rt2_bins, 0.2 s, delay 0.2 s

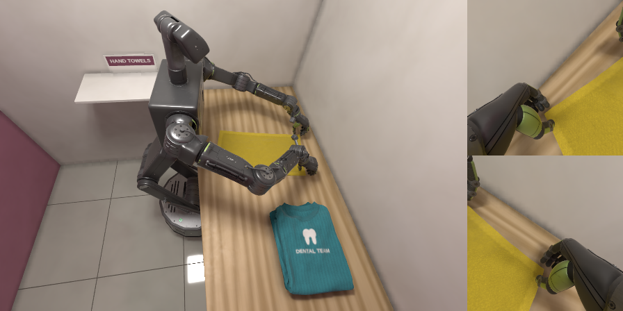R 637 -90 47, 1 5 -100, 100 8 1, 26, tips 15 27 125, 21 67 126, 4 67 125, -13 68 122, -28 70 110. L 651 158 47, 0 -5 -100, -99 14 -1, 26, tips 15 -26 124, 21 -67 125, 4 -68 125, -12 -68 121, -28 -70 109. Base. Camera 182 -688 1020, 7 56 -82, 100 -1 7

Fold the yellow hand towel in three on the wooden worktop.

0 128 128 125 128 128 128 188 128 128 128 128 128 128 128 128 128 128 128 128 128 128 128 128 128 125 128 128 128 184 128 128 128 128 128 128 128 128 128 128 128 128 128 128 128 128 128 128
